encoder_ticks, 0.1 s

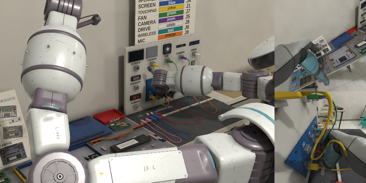R joints 109 31 -86 60 32 -87 145, 1024 -376 65, 56 -10 -82, -15 -99 1, 0, tips 22 44 133, 27 69 135, 9 55 80. L joints 129 77 -55 110 86 -98 30, 608 461 483, 0 0 -100, -100 0 0, 119, tips 21 14 152, 30 -130 154, 6 -130 154. Torso joints 380. Base. Camera -397 959 887, 72 -58 -38, -63 -78 1
3289,2396,1070,2734,2417,1060,3700,0,22,44,133,27,69,135,9,55,80,3517,2929,1419,3298,3030,935,2393,119,21,14,152,30,-130,154,6,-130,154,380,0,0,2048

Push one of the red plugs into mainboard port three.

3287,2390,1073,2724,2412,1062,3714,0,26,58,126,30,55,127,9,56,79,3517,2928,1418,3297,3029,935,2393,119,21,14,152,30,-130,154,6,-130,154,380,0,0,2048
